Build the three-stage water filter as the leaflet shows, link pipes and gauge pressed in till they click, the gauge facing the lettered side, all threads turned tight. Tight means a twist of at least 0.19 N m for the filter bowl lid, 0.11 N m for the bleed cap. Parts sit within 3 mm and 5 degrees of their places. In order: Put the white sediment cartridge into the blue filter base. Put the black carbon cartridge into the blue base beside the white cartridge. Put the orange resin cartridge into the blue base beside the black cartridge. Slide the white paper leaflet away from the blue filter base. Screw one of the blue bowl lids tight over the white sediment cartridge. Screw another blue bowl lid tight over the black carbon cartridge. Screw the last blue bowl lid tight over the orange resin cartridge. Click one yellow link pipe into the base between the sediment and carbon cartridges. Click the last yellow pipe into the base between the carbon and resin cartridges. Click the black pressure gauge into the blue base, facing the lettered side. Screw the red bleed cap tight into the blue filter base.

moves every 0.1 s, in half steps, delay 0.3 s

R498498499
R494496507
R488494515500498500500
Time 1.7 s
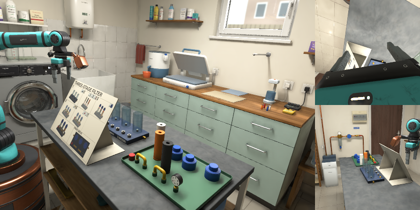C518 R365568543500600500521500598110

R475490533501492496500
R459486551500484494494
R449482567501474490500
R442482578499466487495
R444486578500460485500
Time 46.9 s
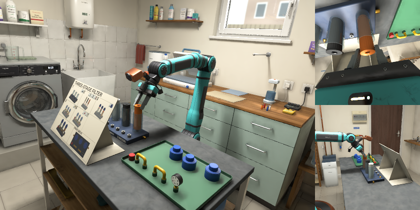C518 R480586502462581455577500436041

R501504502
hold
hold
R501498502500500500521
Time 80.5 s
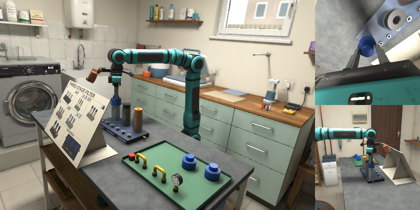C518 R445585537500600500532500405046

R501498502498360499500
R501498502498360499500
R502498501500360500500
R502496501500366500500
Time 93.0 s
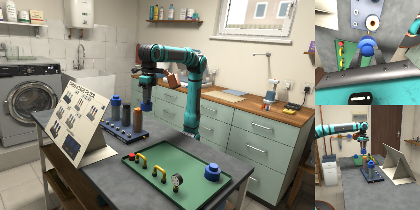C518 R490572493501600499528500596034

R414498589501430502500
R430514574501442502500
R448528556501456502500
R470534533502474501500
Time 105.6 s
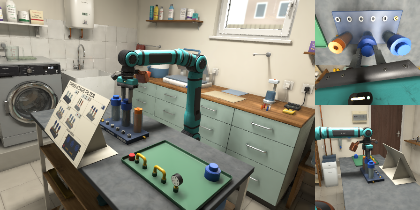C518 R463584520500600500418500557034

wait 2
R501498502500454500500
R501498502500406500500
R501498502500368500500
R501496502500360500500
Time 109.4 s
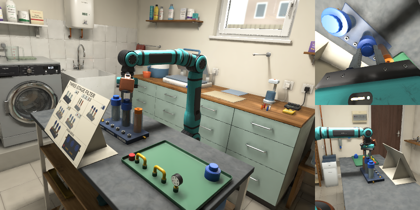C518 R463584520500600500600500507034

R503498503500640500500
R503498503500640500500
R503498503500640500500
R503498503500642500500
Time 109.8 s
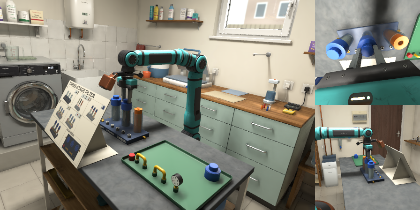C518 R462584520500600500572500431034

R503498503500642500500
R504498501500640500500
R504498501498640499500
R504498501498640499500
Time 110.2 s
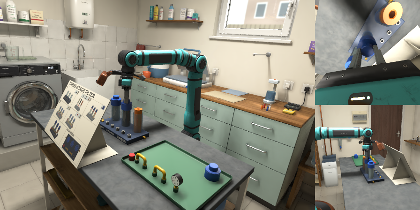C518 R462585520500600500497500400034

R504498501498640499500
R502498501498640499500
R502498501498640499500
R502498501498642499500
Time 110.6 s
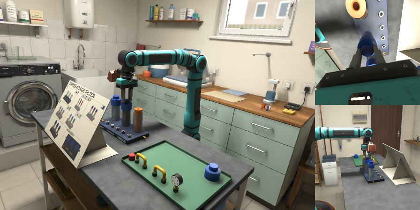C518 R462585520500600500423500436034

R502498501498640499500
R502498501500632500500
R502498501500594500500
R502498501500550500512
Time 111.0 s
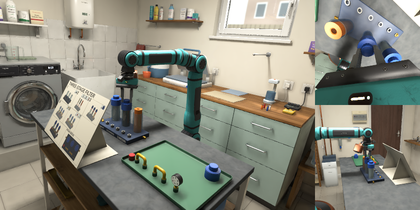C518 R463585520500600500401500514034

hold
hold
hold
R501496502
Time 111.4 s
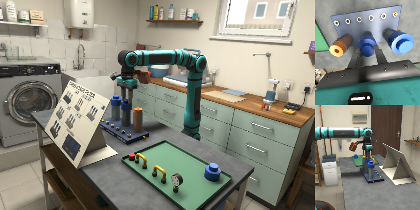C518 R463585520500600500421500561046

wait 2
R501498502498454501500
R501498502498406501500
R501496502500368500500
R501496502500360500500
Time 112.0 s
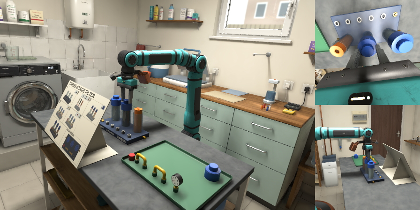C518 R463585520500600500421500561046

R502498501502360501500
R503498503499360502500
R503498503499360502500
R503496503499360502500
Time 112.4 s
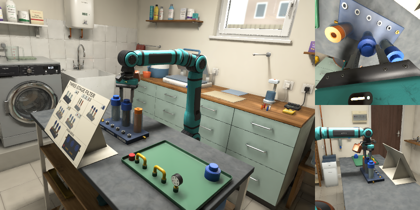C518 R462585520501600500400501503046

R501496502500360500500
R501498502500358500500
R501498502498358499500
R501498502498360501500
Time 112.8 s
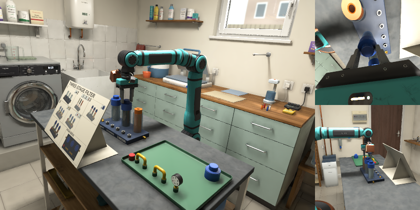C518 R463585520500600500431500428046

R501496502498360501500
R501496502498360501500
R501498502500360500500
R501498502500360500500
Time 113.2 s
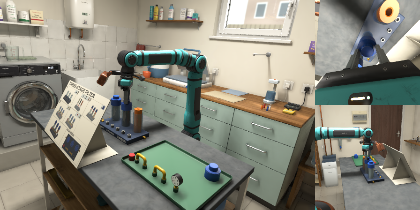C518 R463585520500600500508500400046

R501498502500360500500
R501496502498360499500
R503496503498360499500
R503496503500360500500
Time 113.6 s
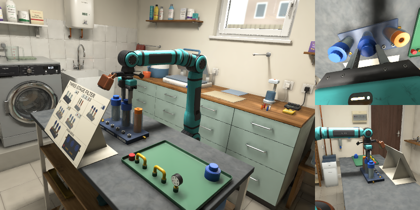C518 R462585520500600500579500439046

R501498502500360500500
R501498502500366500500
R501498502501406498500
R501498502501450498500
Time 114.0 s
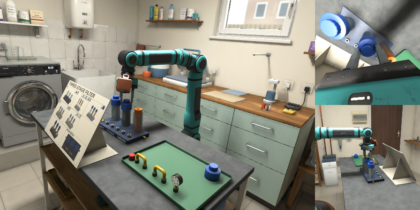C518 R463585520500600500598501517046

hold
hold
hold
R503496503500502500460
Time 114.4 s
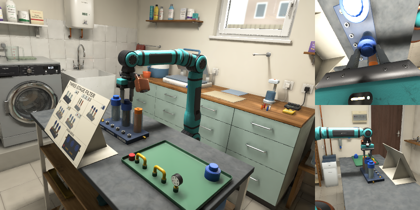C518 R463585520500600500571500570046

R501496502500502500460
R502496501500500500464
hold
R502496501499506502500
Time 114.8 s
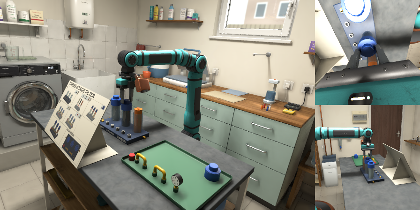C518 R463585520500600500569500572036

R501496502500544500500
R501498502500584500500
R501498502500616500500
R501498502500626500500
R502498501500628500500
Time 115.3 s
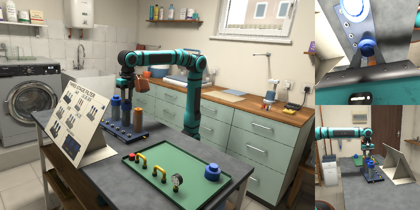C518 R463585520500600500573500568034

R502498501500630500500
R502498501500630500500
R502498501500630500500
R502498501500628500500
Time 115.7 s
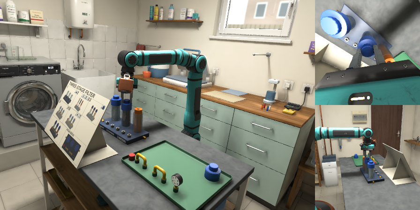C518 R463585520500600500600500504034

R501498502500628500500
R501498502500628500500
R501498502500628500500
R502498501500628500500
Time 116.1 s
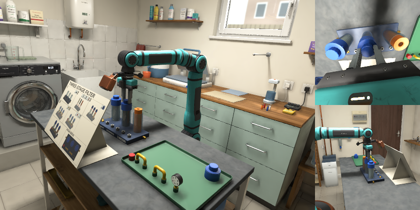C518 R463585520500600500580500440034

R502498501500628500500
R502498501500630500500
R501498502500630500500
R501498502500630500500
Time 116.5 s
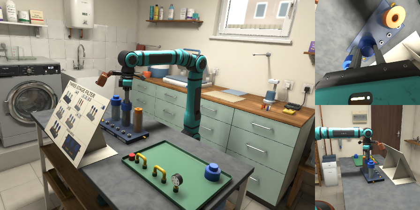C518 R463585520500600500507500400034

R501498502500628500500
R501498502500628500500
R501498502500626500500
R501498502500614500500
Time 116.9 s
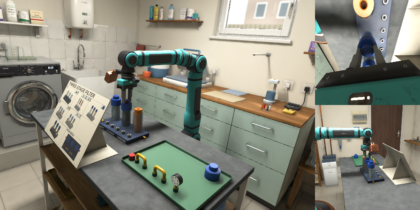C518 R463585520500600500443500418034

R501498502500596500500
R501498502500574500500
R501496502500558500500
R501496502500536500500
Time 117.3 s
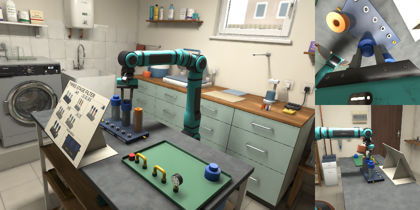C518 R463585520500600500401500487034

hold
hold
hold
R501496502500504500520
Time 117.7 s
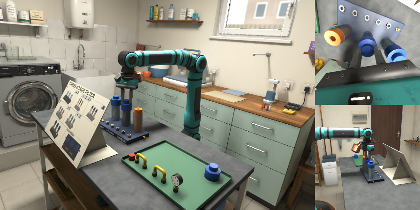C518 R463585520500600500403500525034

hold
hold
hold
hold
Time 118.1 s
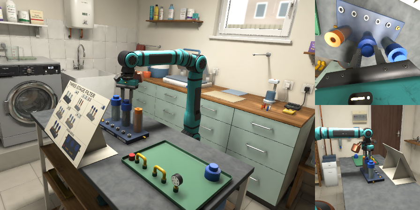C518 R463585520500600500404500526044

hold
R502486501
R504472501498498499500
R512456493498490499500
R526448482500478500500
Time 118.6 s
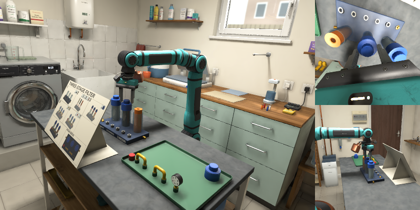C518 R462585520500600500404500528054

R548456459500458500500
R569472438500438500500
R587492422500422500500
R598504412500412500500
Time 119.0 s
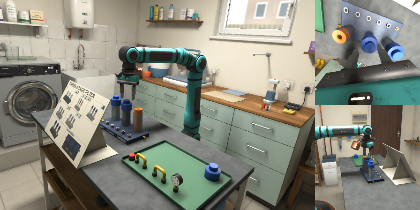C518 R465579518500600500402500521054

R603514408498406499500
R604516406498404499500
R604520406498404499500
R604520406498406499500
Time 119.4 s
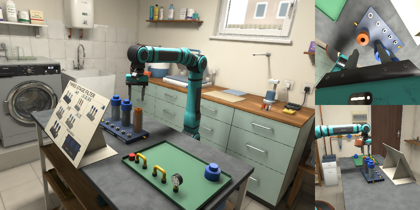C518 R479577504500600501403500475054

R604520406498406499500
R604520406498406499500
R605520404498406499500
R604522406498406499500
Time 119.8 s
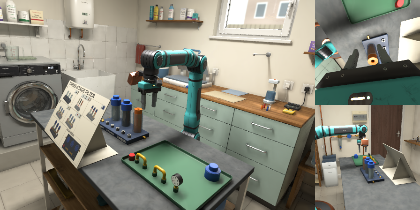C518 R494580490500600501427500432054

R604522406498406499500
R604522406498406499503
R605522404498406499500
R605520404499406498500
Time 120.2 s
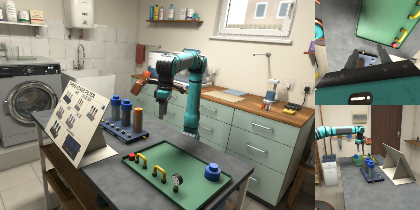C518 R512584474500600500474500403054

R604522406499406498500
R602522405499406498500
R602524405498406499500
R602524405498406499500
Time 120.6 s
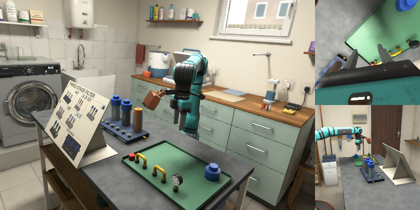C518 R532589455500600500537501407057

R602528405498408499500
R599534409498410499500
R585546421499422498500
R568554440501438498500
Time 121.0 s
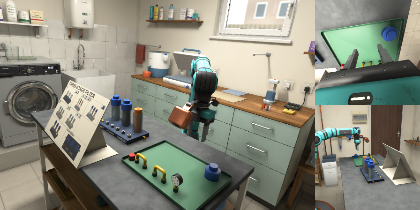C518 R549593439499600500581501441057

R543552462499462498500
R524542480498480499500
R508524494
hold
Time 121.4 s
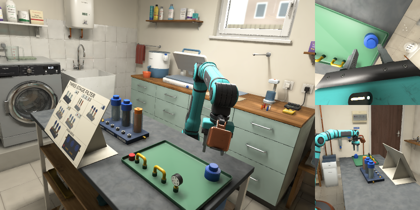C518 R562600427500600500598500478057

hold
R502498501
hold
R502500501
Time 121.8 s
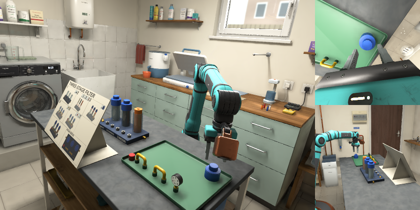C518 R565606424500600500599500487057

R501510502
R501522504
R501538504
R501548504
R501542502
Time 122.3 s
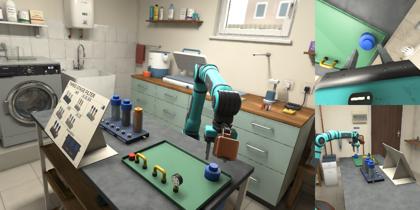C518 R565606424500600500599500487057

R501530502
R501512502500500500500
hold
hold
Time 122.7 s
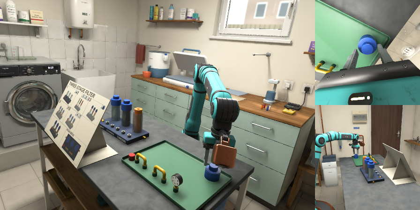C518 R565614425500600500599500487057

R501498502500500500460
R501498502500500500460
R501498502500500500460
R502498501500500500490
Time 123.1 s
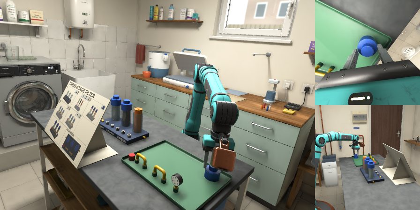C518 R565616425500600500599500487057

R502498501500500500490
R502498501500500500490
hold
hold
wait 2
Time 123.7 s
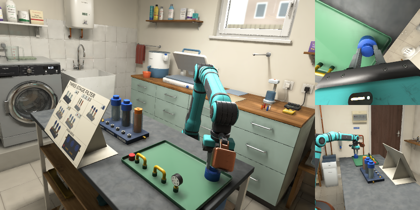C518 R565616424500600500599500487034

R501486502
R499472504500498500500
R490450514500490500500
R479436525500480500500
R457428546500464500500
R438428562500450500500
R421436578500436500500
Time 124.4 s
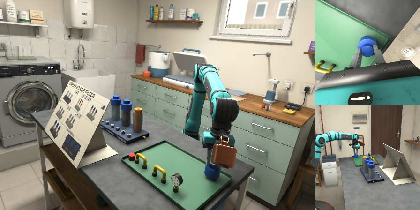C518 R564611425500600500599500490034

R413444584500430500500
R412450588500428500500
R410452588499426502500
R410452588499426502500
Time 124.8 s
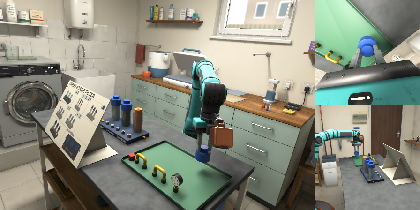C518 R553600435500600500598500520034

R408452589499426502500
R410454590502426501500
R410454590502426501500
R410454588502426501500
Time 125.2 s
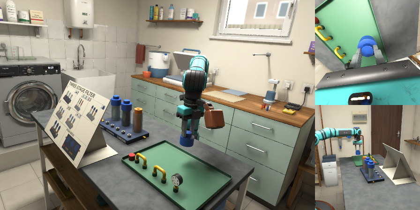C518 R537592450500600499580500560034

R410454590502426501500
R410454590502426501500
R410456590501426502500
R410454590501426502500
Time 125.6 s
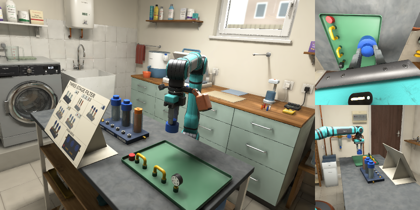C518 R523586463500600499551500586034

R408456589501424502500
R408456589502424501500
R408458589502426501500
R411464586502428501500
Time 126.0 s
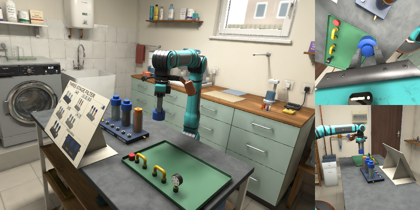C518 R506578480500600499504501600034

R416474581501434502500
R432494567501444502500
R449512552501458502500
R471524532501474502500
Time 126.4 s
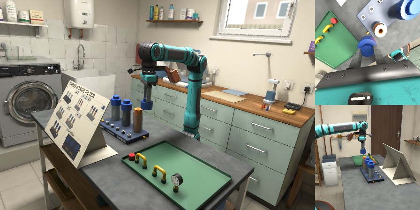C518 R490571494501600500460501592034

R485526517
R496520507500496500500
hold
hold
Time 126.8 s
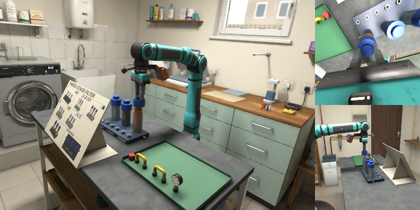C518 R481573502500600500439500580034

hold
R501496502
R501498502
R501506502
R502518501
R504526501
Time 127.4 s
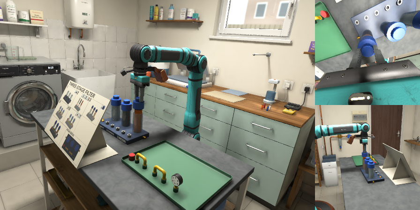C518 R481576503500600500439500579034

R504530501
R503524503
R501518502
R501512502
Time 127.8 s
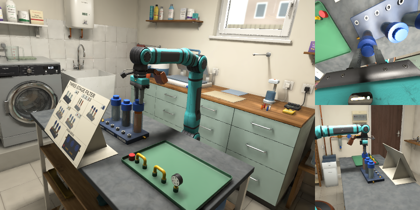C518 R481579503500600500439500579034

R501510502
hold
hold
hold
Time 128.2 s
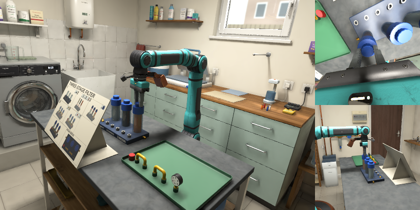C518 R481583503500600500439500579034

R501500502500542500500
R501500502500586500500
R501500502500622500500
R501500502500632500500
R501500502500632500500
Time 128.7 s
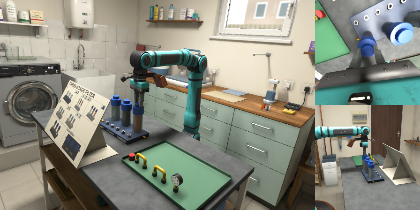C518 R481583503500600500442500581034

R501500502500632500500
R501500502500632500500
R501500502500632500500
R501500502500634500500
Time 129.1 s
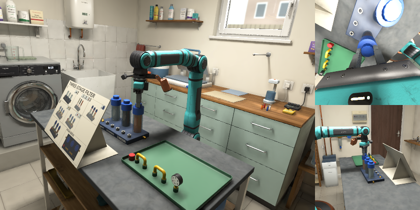C518 R481583503500600500512500599034

R501500502500632500500
R501500502500632500500
R501500502500632500500
R501500502500634500500
